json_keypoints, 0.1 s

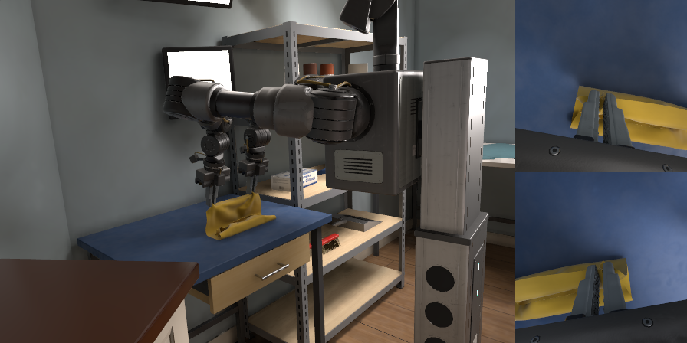R 586 -63 890, 24 -2 -97, -10 -99 0, 7. L 606 122 890, 24 -2 -97, -10 -99 0, 7. Base. Camera -339 987 1234, 63 -75 -19, -77 -63 -6
{"right": {"points": [557.0, -60.4, 1006.0, 587.6, -49.6, 889.6, 584.8, -76.6, 889.6]}, "left": {"points": [577.3, 124.5, 1006.7, 604.8, 108.0, 890.2, 607.6, 135.1, 890.2]}, "base": [0.0, 0.0, 0.000]}

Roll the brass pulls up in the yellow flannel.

{"right": {"points": [521.9, -56.6, 1006.4, 553.7, -47.3, 890.4, 551.1, -72.5, 890.4]}, "left": {"points": [541.9, 129.3, 1007.1, 570.7, 112.6, 891.1, 573.4, 138.8, 891.0]}}
